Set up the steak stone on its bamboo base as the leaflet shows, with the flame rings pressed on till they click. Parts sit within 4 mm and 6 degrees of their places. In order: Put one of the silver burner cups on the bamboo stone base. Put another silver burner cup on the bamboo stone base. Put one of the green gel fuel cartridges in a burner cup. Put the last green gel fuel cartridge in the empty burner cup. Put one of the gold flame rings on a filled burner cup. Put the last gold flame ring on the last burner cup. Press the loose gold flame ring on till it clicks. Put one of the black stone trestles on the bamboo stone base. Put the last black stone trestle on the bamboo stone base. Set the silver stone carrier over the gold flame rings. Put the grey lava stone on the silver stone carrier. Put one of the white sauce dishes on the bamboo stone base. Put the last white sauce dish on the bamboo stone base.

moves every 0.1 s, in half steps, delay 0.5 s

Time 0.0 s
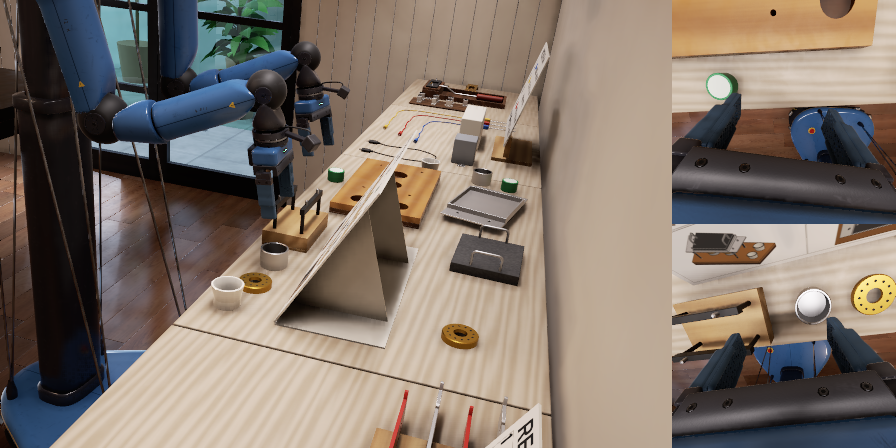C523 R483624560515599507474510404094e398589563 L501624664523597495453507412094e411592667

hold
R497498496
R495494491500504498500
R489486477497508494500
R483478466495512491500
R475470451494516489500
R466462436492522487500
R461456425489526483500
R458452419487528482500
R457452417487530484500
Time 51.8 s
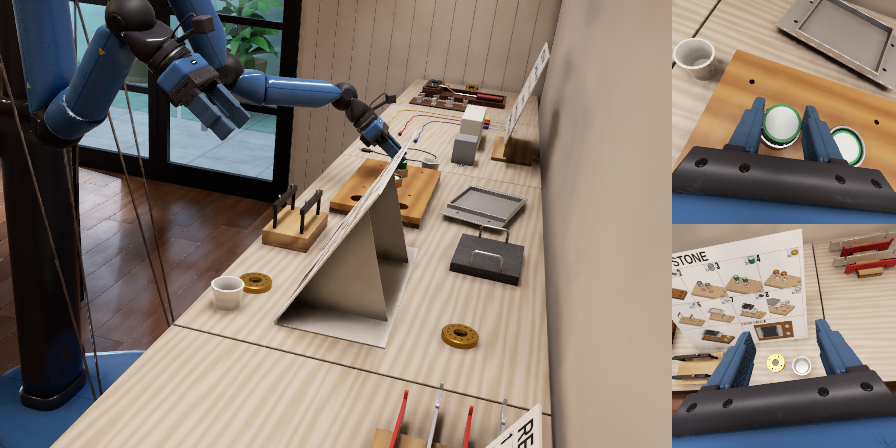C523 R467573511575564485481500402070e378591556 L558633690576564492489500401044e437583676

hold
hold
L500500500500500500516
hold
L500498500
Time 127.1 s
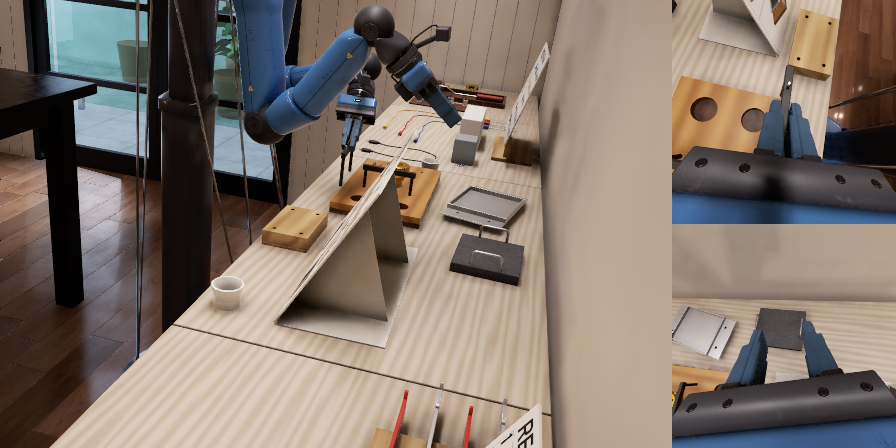C523 R563574565574567498497501400042e472591595 L517614638486573433402500520009e458590717

hold
L503494506500496500500
L509488515500492500500
L515480528500486500500
L524470539500478500500
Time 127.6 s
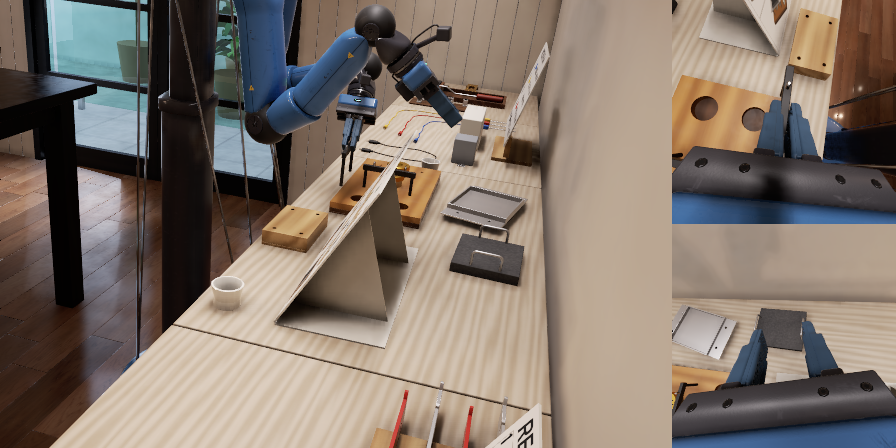C523 R564574566574567498497501400042e472591596 L518614639486573433402500520009e459590717

L535462552500468500500
L546458563500460500500
L557464574500452500500
L564474581500444500500
L568490583500442500500
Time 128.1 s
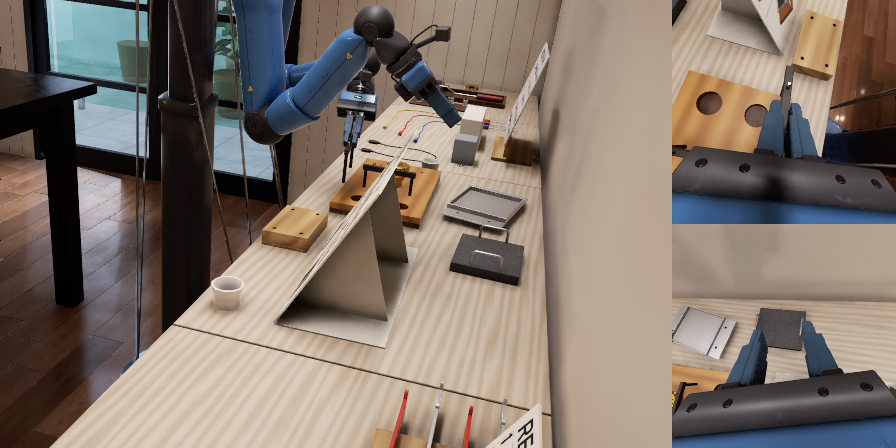C523 R564574566574567498497501400042e472591596 L521610644494573432400500509009e455590717

L570504584500442500500
L570516584502440498500
L568526583502440498500
L566538583500440500500
L564546585500442500500
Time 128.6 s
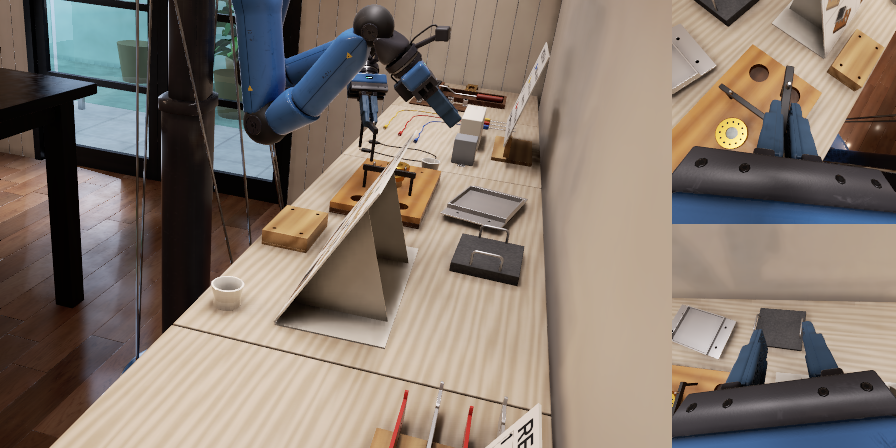C523 R564574566574567498497501400042e472591596 L534602662521573435405499469009e448588712

L558548582502446498500
L549548575502450498500
L534542564500456500500
L519534550500466500500
L507524533502478500500
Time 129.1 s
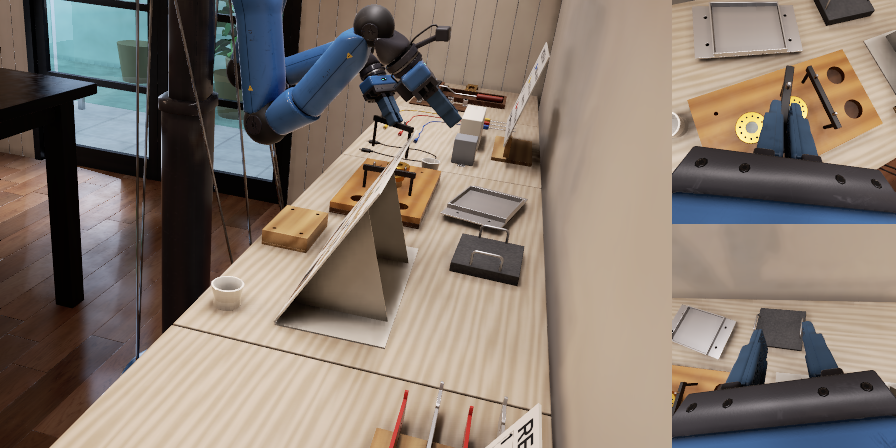C523 R564574566574567498497501400042e472591596 L553609685552573455435499424009e446587706

L498514518502486500500
L497506508
hold
hold
hold
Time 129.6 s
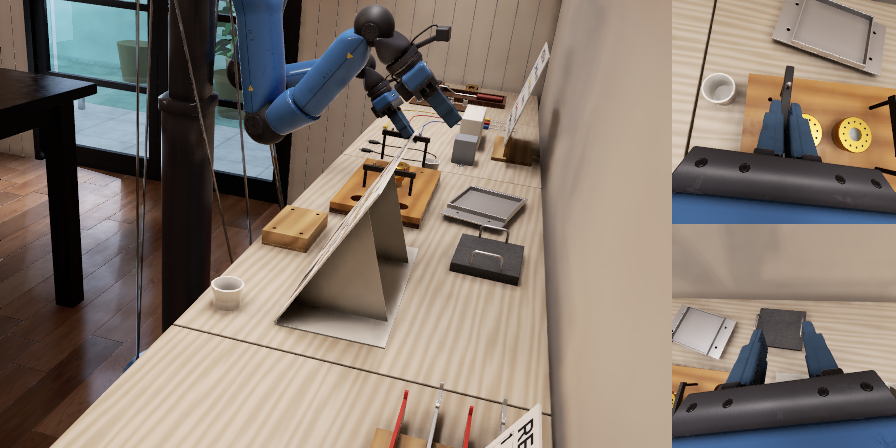C523 R564574566574567498497501400042e472591596 L563621702565573479469500405009e445587705

L500500500
L500504500
L500506500
L500508500
L500508500
L500508500
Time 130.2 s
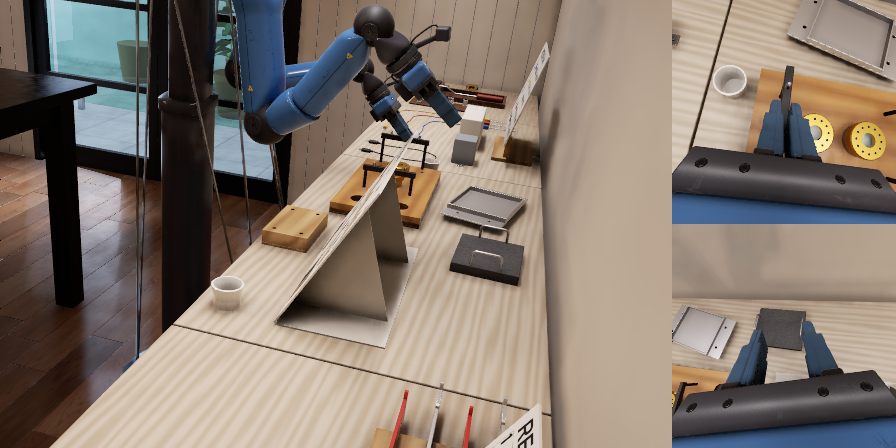C523 R564574566574567498497501400042e472591596 L562622704566573482473500404009e445587705

L498508500
L498510500
L500512500
L500510500
L500508500
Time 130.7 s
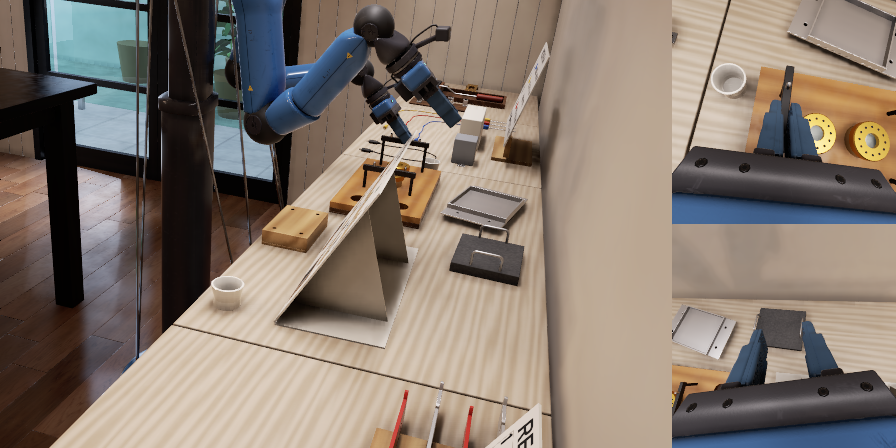C523 R564574566574567498497501400042e472591596 L563624704566573482473500404009e445587705

L500508500
L498508500
L498508500
L500508500
L500508500
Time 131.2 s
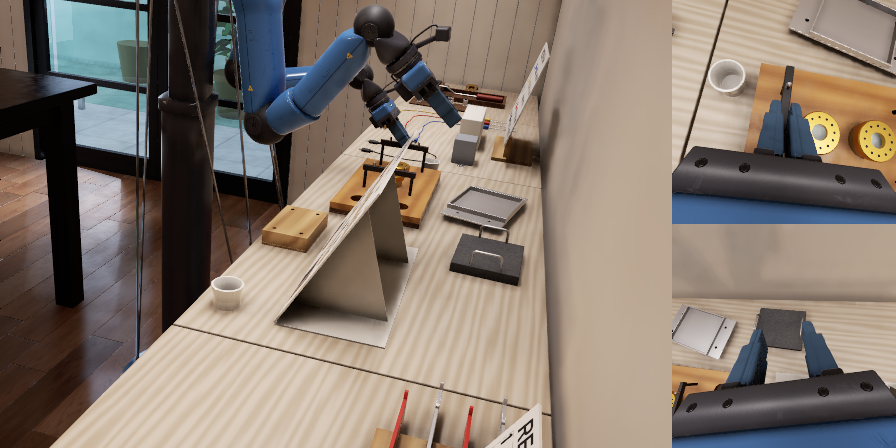C523 R564574566574567498497501400042e472591596 L563627704566573482473500404009e444587705

L500506500
hold
hold
L500500500
L500500500500500500515
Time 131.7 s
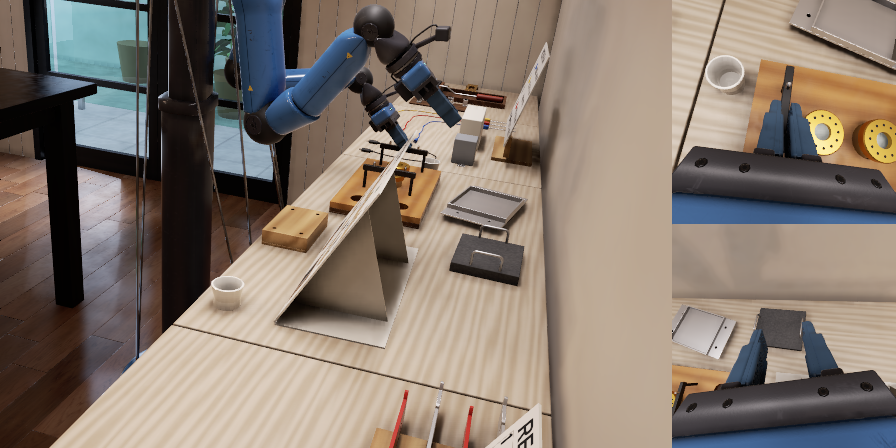C523 R564574566574567498497501400042e472591596 L563630704566573482473500404009e444587705

hold
hold
hold
hold
hold
hold
